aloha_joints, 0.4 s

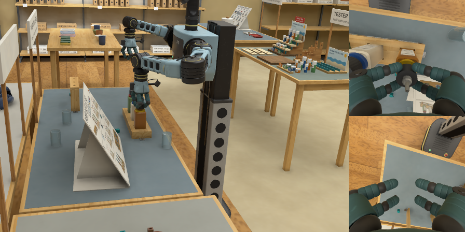R joints 117 109 -102 133 -87 106 100, 293 -404 200, 0 0 -100, -27 96 0, 28, tips 19 -22 109, 19 22 109, -19 22 109, -19 -22 109. L joints 88 72 -93 137 -95 87 162, 338 224 124, 0 1 -100, -12 99 0, 15, tips 19 16 109, 19 -15 110, -19 -16 110, -19 15 110. Torso joints 683. Base. Camera 635 1873 728, -25 -90 -35, -97 25 5
[1.528, 1.251, -1.630, 2.388, -1.659, 1.515, 2.834, 0.13, 0.019, 0.016, 0.109, 0.019, -0.015, 0.110, -0.019, -0.016, 0.110, -0.019, 0.015, 0.110, 2.036, 1.907, -1.779, 2.327, -1.518, 1.842, 1.738, 0.25, 0.019, -0.022, 0.109, 0.019, 0.022, 0.109, -0.019, 0.022, 0.109, -0.019, -0.022, 0.109, 0.683, 0.000, 0.000, 0.000]

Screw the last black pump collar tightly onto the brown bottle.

[1.527, 1.251, -1.631, 2.389, -1.661, 1.514, 2.832, 0.00, 0.019, 0.007, 0.104, 0.019, -0.005, 0.102, -0.019, -0.004, 0.101, -0.019, 0.005, 0.102, 2.036, 1.906, -1.779, 2.327, -1.518, 1.842, 1.738, 0.25, 0.019, -0.022, 0.109, 0.019, 0.022, 0.109, -0.019, 0.022, 0.109, -0.019, -0.022, 0.109, 0.683, 0.000, 0.000, 0.000]
